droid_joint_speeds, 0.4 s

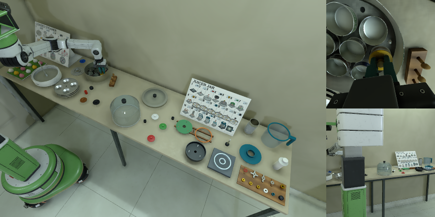R joints -28 69 93 84 -69 -85 -86, 804 -161 881, 0 0 -100, 47 -88 0, 16. Torso joints 484. Base. Camera -107 -1141 1977, 57 24 -79, 44 -90 4

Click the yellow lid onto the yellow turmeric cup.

[0.00, 0.01, -0.01, 0.01, 0.00, -0.01, 0.00, 0.93, 0.001, 0.000, 0.000, 0.000]
